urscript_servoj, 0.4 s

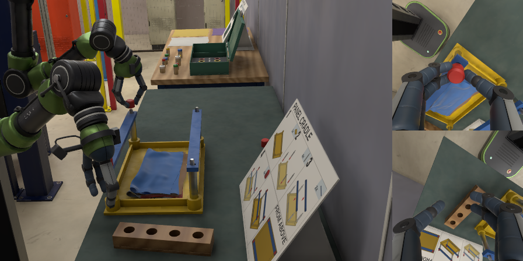R joints 20 -2 130 -21 -92 -153, 421 -385 198, 0 0 -100, -59 81 0, 41, tips 0 -30 145, 12 29 147, -12 29 146. L joints -12 -18 141 -27 -94 -144, 357 209 179, -3 -1 -100, 84 54 -3, 17, tips 0 17 144, 12 -17 146, -12 -17 146. Torso joints 717. Base. Camera 671 -1145 668, -7 91 -40, 100 6 -4
servoj([0.3453, -0.0432, 2.2699, -0.3673, -1.6132, -2.6760]) # right
rq_move(171) # right
set_thumb([0.000, -0.030, 0.145]) # right
set_index([0.012, 0.029, 0.147]) # right
set_middle([-0.012, 0.029, 0.146]) # right
servoj([-0.2158, -0.3159, 2.4608, -0.4649, -1.6323, -2.5062]) # left
rq_move(221) # left
set_thumb([0.000, 0.017, 0.144]) # left
set_index([0.012, -0.017, 0.146]) # left
set_middle([-0.012, -0.017, 0.146]) # left
set_torso([0.717])
set_base([0.000, 0.000, 0.0000])

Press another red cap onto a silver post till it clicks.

servoj([0.3457, -0.0438, 2.2709, -0.3670, -1.6132, -2.6762]) # right
rq_move(170) # right
set_thumb([0.000, -0.029, 0.146]) # right
servoj([-0.2123, -0.3107, 2.4453, -0.4608, -1.6362, -2.5101]) # left
rq_move(251) # left
set_thumb([0.000, -0.004, 0.135]) # left
set_index([0.012, 0.003, 0.137]) # left
set_middle([-0.012, 0.003, 0.137]) # left
